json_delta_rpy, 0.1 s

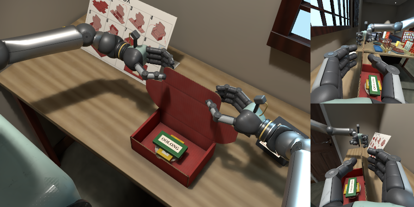R 620 -96 276, 3 100 0, 100 -3 -4, 26, tips 0 -22 145, 23 21 146, 0 21 146, -23 21 146. L 615 83 278, 10 -99 1, -99 -10 2, 26, tips 0 23 145, 23 -21 146, 0 -21 146, -23 -21 146. Base. Camera 66 -349 990, 47 41 -78, 65 -76 -1

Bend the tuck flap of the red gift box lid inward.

{"right": {"grip": 0.18, "thumb": {"thumb_x": 0.0, "thumb_y": 3.7, "thumb_z": 0.3}, "index": {"index_x": 0.0, "index_y": -2.9, "index_z": 0.0}, "middle": {"middle_x": 0.0, "middle_y": -2.9, "middle_z": 0.0}, "ring": {"ring_x": 0.0, "ring_y": -2.8, "ring_z": -0.2}}, "left": {"grip": 0.18, "thumb": {"thumb_x": 0.0, "thumb_y": -2.6, "thumb_z": 0.6}, "index": {"index_x": 0.0, "index_y": 3.1, "index_z": 0.3}, "middle": {"middle_x": 0.0, "middle_y": 3.1, "middle_z": 0.3}, "ring": {"ring_x": 0.0, "ring_y": 3.3, "ring_z": 0.2}}}
